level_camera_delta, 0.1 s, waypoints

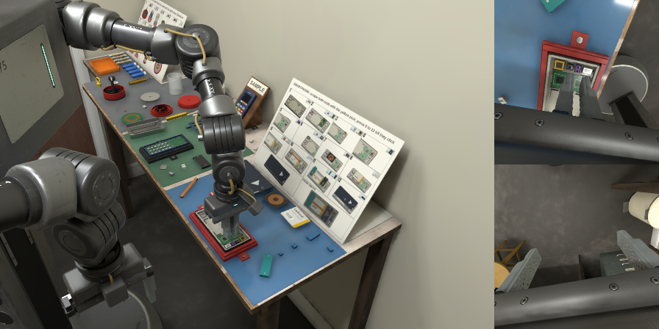R -217 619 414, 0 100 0, 81 0 59, 110. L -39 746 726, 0 100 0, -84 0 -55, 10. Base. Camera 797, 0 60 80, 100 0 0

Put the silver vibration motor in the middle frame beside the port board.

R500500500500499500500 L499496502500500500500 B500500500
